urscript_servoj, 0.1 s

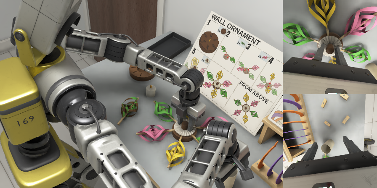R joints 90 93 -96 122 -111 77 -65, 373 -437 134, 28 -18 -94, -96 -14 -25, 84. L joints 69 -17 -80 53 -116 91 83, 433 -146 46, 0 0 -100, 25 -97 0, 35. Torso joints 384. Base. Camera -127 -742 974, 38 61 -70, 85 -53 0
servoj([1.5747, 1.6195, -1.6730, 2.1243, -1.9296, 1.3382, -1.1278]) # right
rq_move(61) # right
servoj([1.2047, -0.3018, -1.3979, 0.9285, -2.0188, 1.5802, 1.4483]) # left
rq_move(174) # left
set_torso([0.384])
set_base([0.000, 0.000, 0.0000])

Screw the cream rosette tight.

servoj([1.1845, -0.3072, -1.3639, 0.9266, -2.0581, 1.5982, 1.8919]) # left
